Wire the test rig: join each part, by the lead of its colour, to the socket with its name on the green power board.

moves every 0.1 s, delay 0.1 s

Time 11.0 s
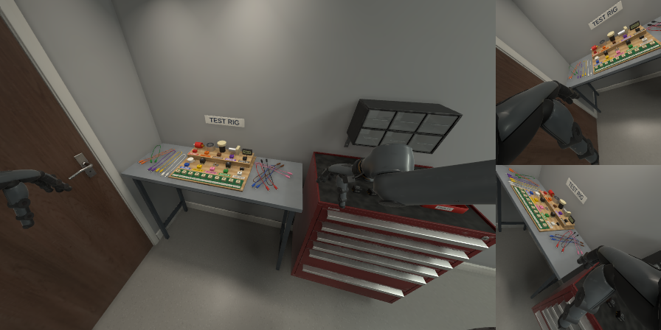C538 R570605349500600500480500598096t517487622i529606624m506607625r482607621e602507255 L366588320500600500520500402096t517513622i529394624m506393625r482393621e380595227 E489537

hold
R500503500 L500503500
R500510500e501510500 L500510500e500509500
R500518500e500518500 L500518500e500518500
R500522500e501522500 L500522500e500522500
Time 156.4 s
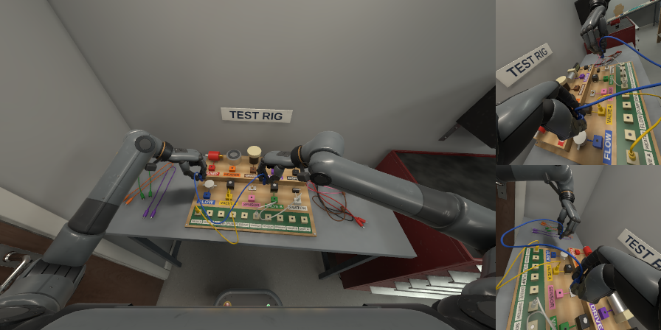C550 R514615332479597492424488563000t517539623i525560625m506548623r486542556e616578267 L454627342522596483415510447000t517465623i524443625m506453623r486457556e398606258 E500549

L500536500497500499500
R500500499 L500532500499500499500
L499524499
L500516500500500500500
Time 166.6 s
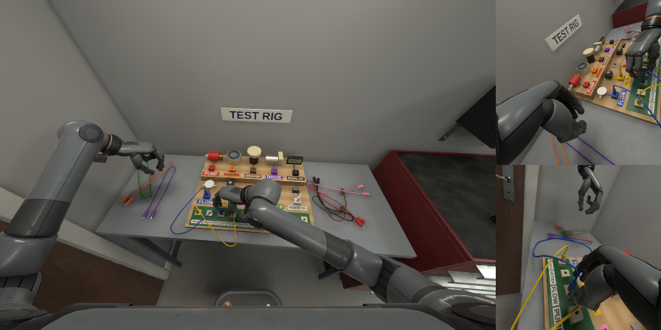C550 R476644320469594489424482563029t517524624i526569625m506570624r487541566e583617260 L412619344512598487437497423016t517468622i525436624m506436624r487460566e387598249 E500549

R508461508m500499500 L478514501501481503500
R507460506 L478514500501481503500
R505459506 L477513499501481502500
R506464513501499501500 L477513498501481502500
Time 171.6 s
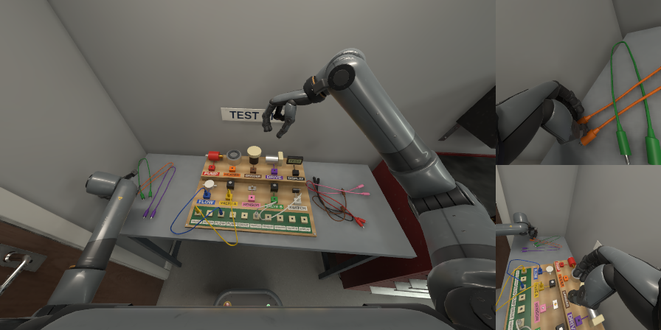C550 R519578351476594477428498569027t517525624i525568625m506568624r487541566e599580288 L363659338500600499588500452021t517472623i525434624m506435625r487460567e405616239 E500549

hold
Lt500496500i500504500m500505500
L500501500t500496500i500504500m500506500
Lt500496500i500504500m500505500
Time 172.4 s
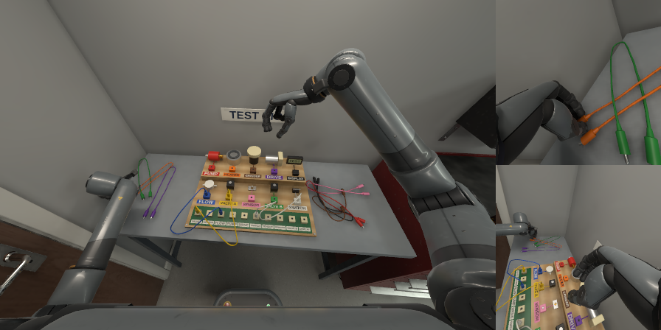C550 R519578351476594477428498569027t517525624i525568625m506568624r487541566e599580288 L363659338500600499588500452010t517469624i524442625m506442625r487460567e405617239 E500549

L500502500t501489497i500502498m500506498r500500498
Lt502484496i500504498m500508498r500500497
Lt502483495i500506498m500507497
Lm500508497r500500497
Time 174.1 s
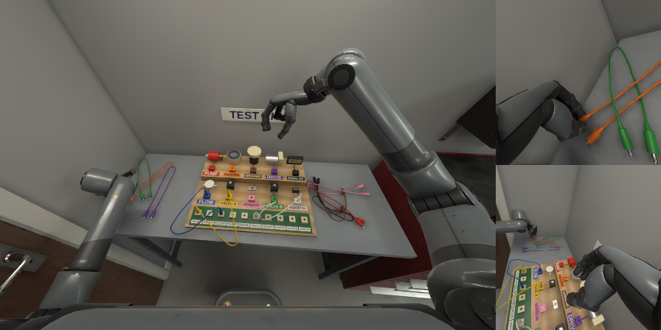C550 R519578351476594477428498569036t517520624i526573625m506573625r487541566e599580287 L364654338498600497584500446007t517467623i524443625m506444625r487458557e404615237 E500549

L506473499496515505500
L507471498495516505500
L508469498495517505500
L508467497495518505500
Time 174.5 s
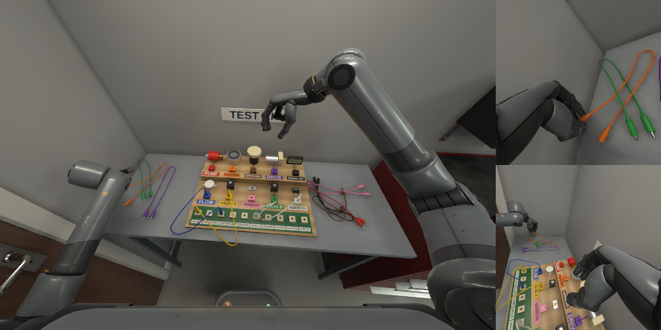C550 R519578351476594477428498569036t517520624i526573625m506573625r487541566e600580287 L367641337488599492567502426007t517466623i524443625m506444625r487458557e399612235 E500549

L508465497495518505500e482484496
L507464497495517506500e482482498
L507463498495517506500
L508462498495517506500
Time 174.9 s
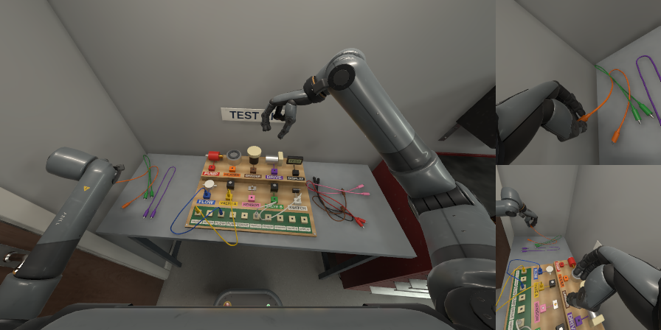C550 R519578351476594477428498569036t517520624i526573625m506573625r487541566e599580287 L369627336478597489548501412007t517466623i524443625m506444625r487458557e391605233 E500549

L508462499495517506500
L507462499496517506500
L507461498496517506500
L507460498496518507500
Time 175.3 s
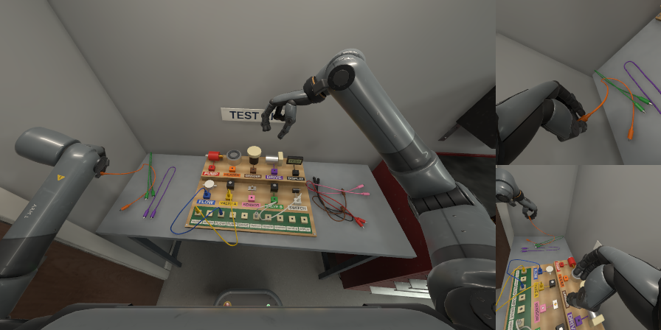C550 R519579351476594477428498569036t517520624i526573625m506573625r487541566e599580287 L372608335465593490520498402007t517466623i524443625m506444625r487458557e385598234 E500549

L507461499496517507500
L507461499496517507500
L507459499497517507500
L506458499498517507500
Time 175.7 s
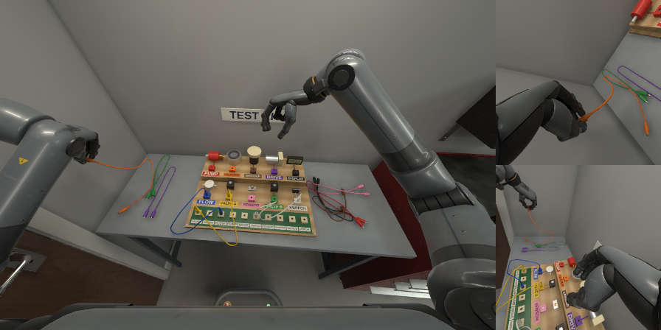C550 R519579351476594477428498569036t517520624i526573625m506573625r487541566e600580287 L375593335454589495497493400007t517466623i524443625m506444625r487458557e380590237 E500549

L506457498499517507500
L506457497501517506500
L507457497502518506500
L507456497503518507500
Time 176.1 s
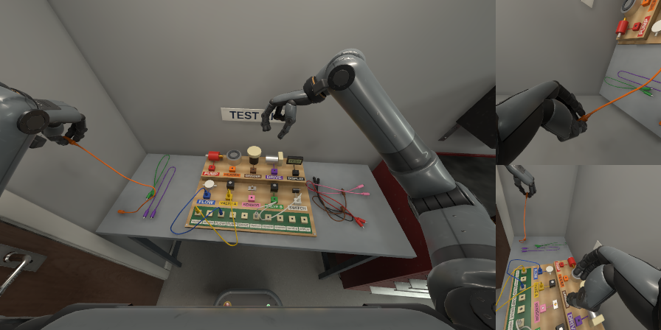C550 R519579351476594477428498569036t517520624i526573625m506573625r487541566e599580287 L377574335445583507472490404007t517466623i524443625m506444625r487458557e377583240 E500549

L507456496504517506500
L507455495505516505500t501487496i499507497m500508496r500499499
L507454495507516505500
L506454495508516504500
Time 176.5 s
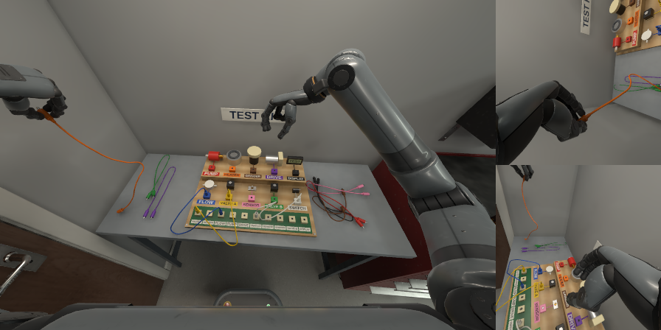C550 R519579351476594477428498569036t517520624i526573625m506573625r487541566e599580287 L381552334443576530446492416007t517467623i524443624m506444625r486457557e375578244 E500549

L506453494509517503500
L506453493510516503500
L505453493511515502500
L504452493511515501500
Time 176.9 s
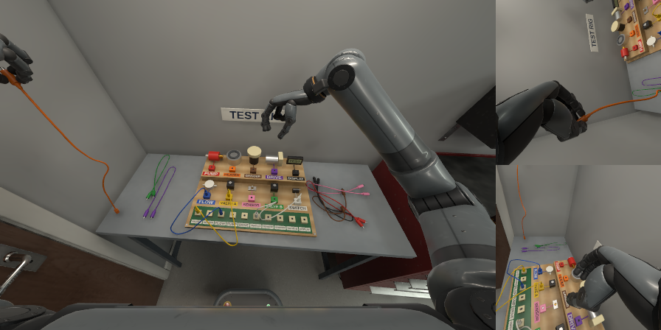C550 R519579351476594477428498569036t517520624i526573625m506573625r487541566e600580287 L384531332449567554427500432007t517467623i524443624m506444624r486457556e375573249 E500549

L505452493511515501500
L505454494511515500500
L505458495510513500500
L505465496508511500500
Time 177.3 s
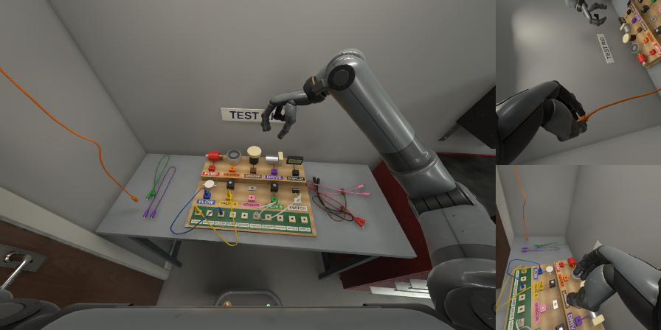C550 R519579351476594477428498569036t517520624i526573625m506573625r487541566e599580287 L387510330464556575413509451007t517467623i524443624m506444624r486457556e375566255 E500549

L505472497507509499500
L504479498506507499500
L503486499504505500500
L502492500502503500500
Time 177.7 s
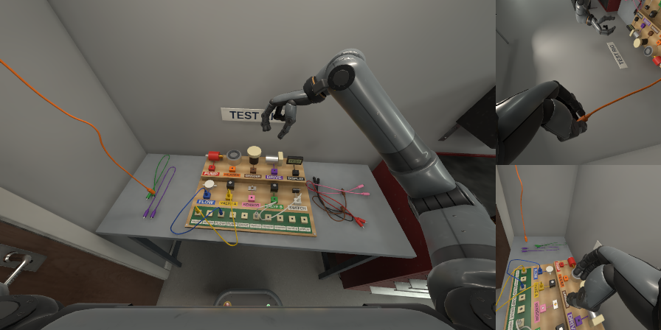C550 R519579351476594477428498569036t517520624i526573625m506573625r487541566e599580287 L389498329474548584408514464007t517467623i524443624m506444624r486457556e375561258 E500549

hold
hold
hold
hold
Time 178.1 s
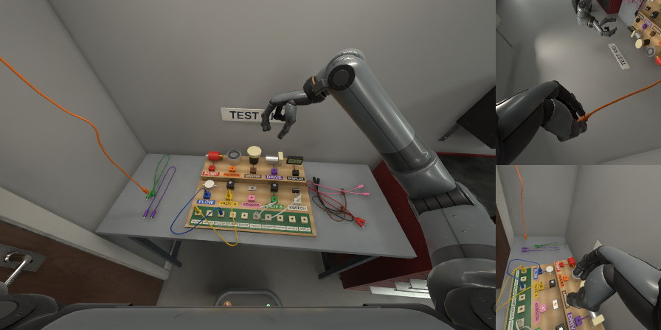C550 R519579351476594477428498569036t517520624i526573625m506573625r487541566e599580287 L390497329476547585407514465007t517467623i524443624m506444624r486457556e375559258 E500549

hold
hold
hold
hold
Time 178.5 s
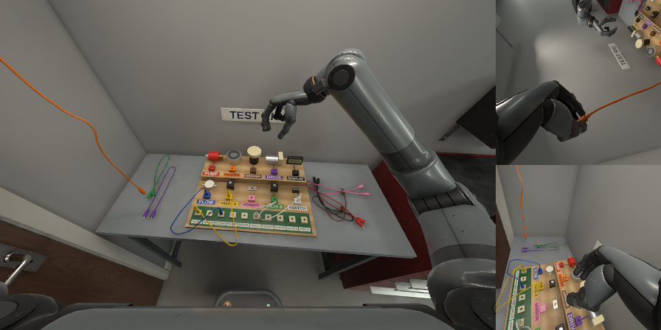C550 R519579351476594477428498569036t517520624i526573625m506573625r487541566e600580287 L390497329476547585407514465007t517467623i524443624m506444624r486457556e375559258 E500549

L503498499500501500500
L505495499501502500500
L508493499502503500500
L510492498502504499500
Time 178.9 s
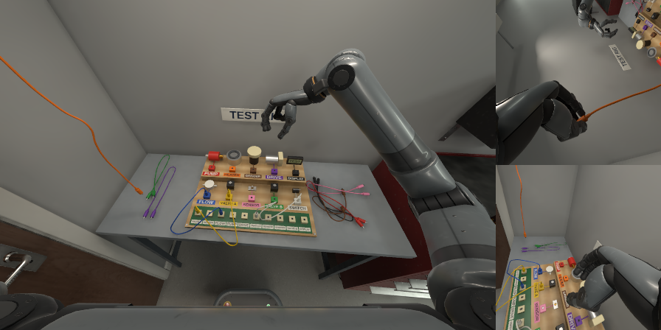C550 R519579351476594477428498569036t517520624i526573625m506573625r487541566e600580287 L391496329477547585407515467007t517467623i524443624m506444624r486457556e375559258 E500549

L513489498503505499500m500509496
L515487498504506499500
L518486497504507499500
L521485497505508499500
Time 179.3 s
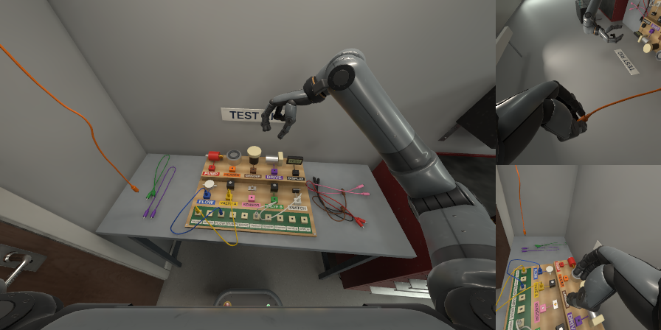C550 R519579351476594477428498569036t517520624i526573625m506573625r487541566e600580287 L396492328484543589405517474007t517467623i524443624m506444625r486457556e375557260 E500549

L525483498505509499500e500491502
L528482498505510499500
L531481498505510500500
L535480498505511500500
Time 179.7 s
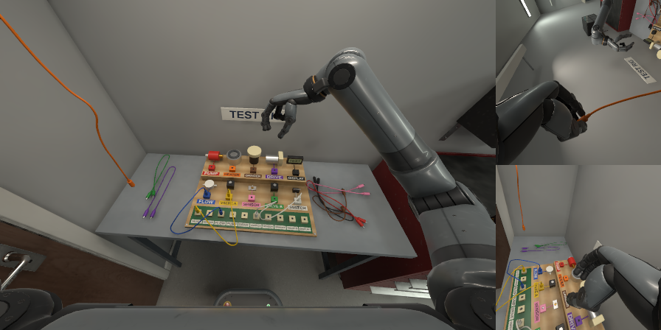C550 R519578351476594477428498569036t517520624i526573625m506573625r487541566e599580288 L409483328498536593402520490007t517467623i524443624m506445625r486457556e375553261 E500549

L539479499505513500500
L541479500506514500500
L544479500505514500500
L546480501504514501500
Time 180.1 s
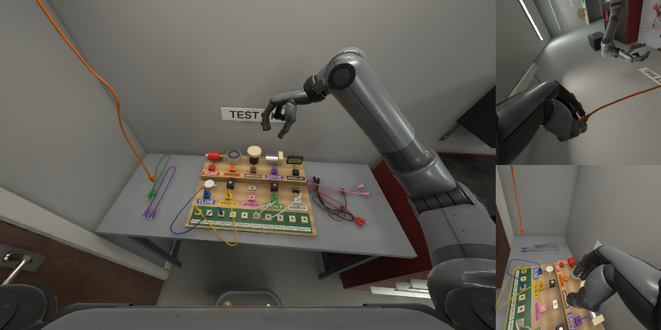C550 R519578351476594477428498569036t517520624i526573625m506573625r487541566e599580288 L427473328516529594402519510007t517467623i524443624m506445625r486457556e377545265 E500549

L548481502504514501500
L549483503504514502500
L550484504503514503500
L550486505502513503500e522481527
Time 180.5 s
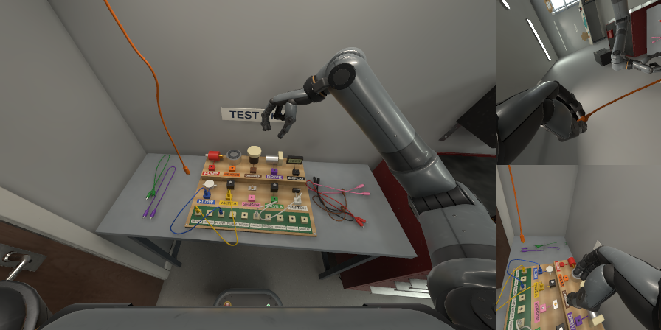C550 R519578351476594477428498569036t517520624i526573625m506573625r487541566e599580288 L449465329534525590406515531007t517467623i524443624m506445625r486457556e383536273 E500549

L549488505502513503500e525481527
L548489504501513504500e528481526
L545490505501511504500
L542491505501510504500
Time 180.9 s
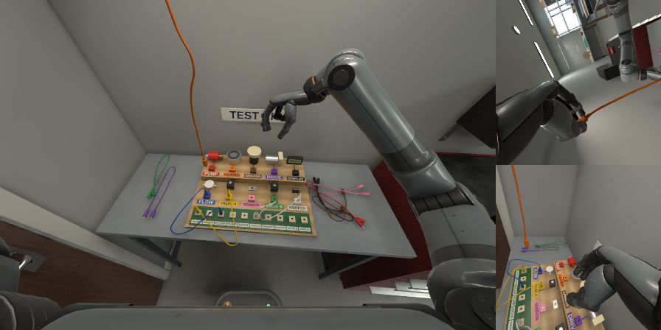C550 R519579351476594477428499569036t517520624i526573625m506573625r487541566e600580287 L470460331549527583413509549007t517467623i524443624m506445625r486457556e394528285 E500549

L538493505500509503500
L534494505499509503500t501487497m500509495
L530495504500508503500
L527495503500507503500
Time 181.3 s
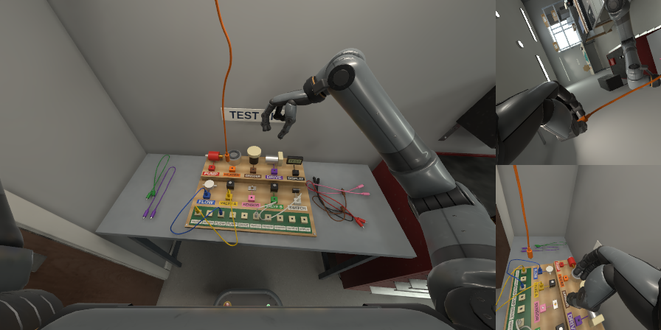C550 R519579351476594477428498569036t517520624i526573625m506573625r487541566e599580287 L485458333558530576420505559007t517467623i524443624m506445624r486457556e407521293 E500549

L524496503500506503500
L521496503500505502500
L517497503500504502500
L514497502500503502500
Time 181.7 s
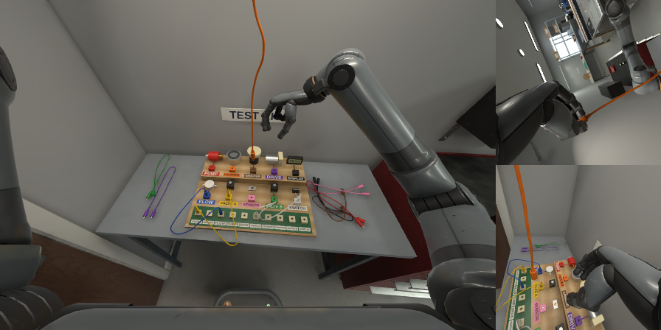C550 R519579351476594477428498569036t517520624i526573625m506573625r487541566e599580287 L497456334564533569426502567007t517467624i524444624m506445624r486457556e417516297 E500549

L510498501500502501500
L507499500500502501500
L503499500
hold
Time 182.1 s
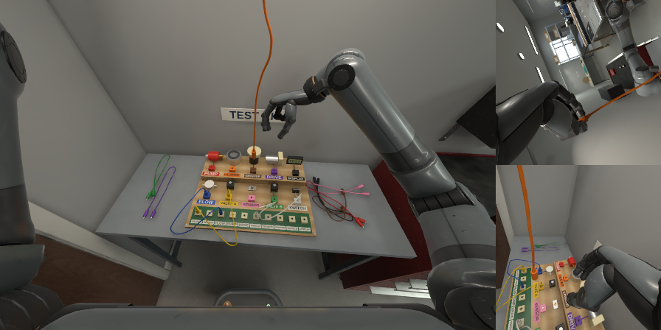C550 R519579351476594477428498569036t517520624i526573625m506573625r487541566e599580287 L502455335566535567429500570007t517467624i524444624m506445624r486457556e422514298 E500549

hold
hold
hold
hold
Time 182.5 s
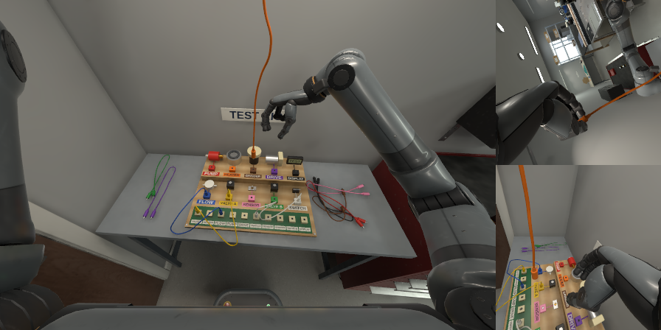C550 R519579351476594477428498569036t517520624i526573625m506573625r487541566e599580287 L502455335566535567429500570007t517467624i524444624m506445624r486457556e422514297 E500549

hold
R490505489499500499500
R479510479 Lt501486495i500505498
R475511475
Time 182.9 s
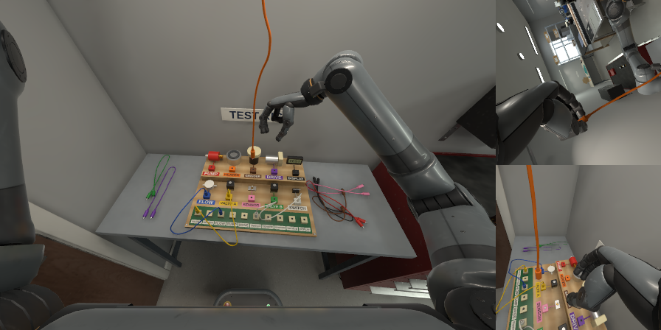C550 R516580348476594476428500569036t517520624i526573625m506573625r487541566e599581287 L502455335566535567429500570007t517467624i524444624m506445624r486457556e422514297 E500549

R477510476
R486506485
hold
R500500500
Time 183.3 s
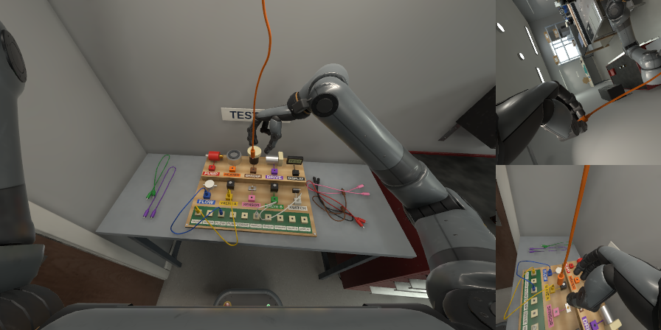C550 R508584340477594476428500569036t517520624i526573625m506573625r487541566e599584286 L502455335566535567429500570007t517467624i524443624m506445624r486457556e422514298 E500549

hold
hold
R491499492t500505500i500497500m500497500
R483499484t500507500i500495500m500495500
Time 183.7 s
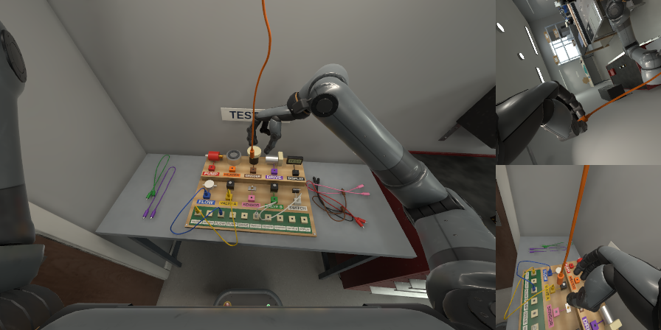C550 R508584340476594476428500569036t517520624i526573625m506573625r487541566e599584286 L502455335566535567429500570007t517467624i524443624m506445624r486457556e422514297 E500549

R484499485t500507500m500495500
R490499490t500506500i500495500m500495500
R495499495t500505500i500495500m500495500
Rt500505500i500495500m500495500
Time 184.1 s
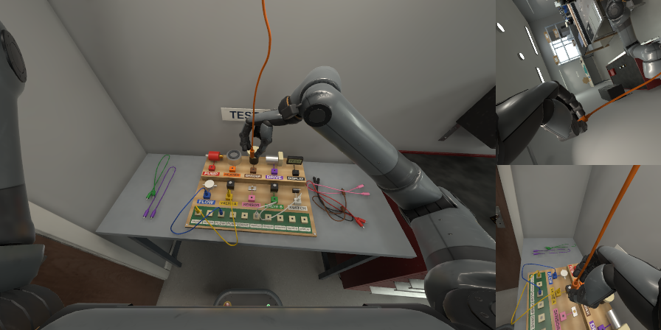C550 R502583334476594476428500569022t517528624i525567625m506567625r487541566e597585287 L502455335566535567429500570007t517467624i524443624m506445624r486457556e422514298 E500549

R500500500t500505500i500495500m500495500
Rt500505500i500495500m500495500
Rt500505500i500495500m500495500
Rt500505500i500495500m500495500
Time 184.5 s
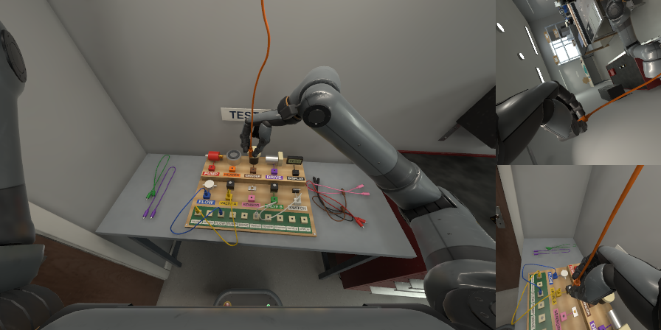C550 R502583334476594476428500569012t517534624i525562625m506562625r487541566e597585287 L502455335566535567429500570007t517467624i524443624m506445624r486457556e422514297 E500549

Rm500495500
R500500500t500500499i500500499m500495500
Rt500506498i500497499m500498499
Rt501512496i500494498m500497497r500500498
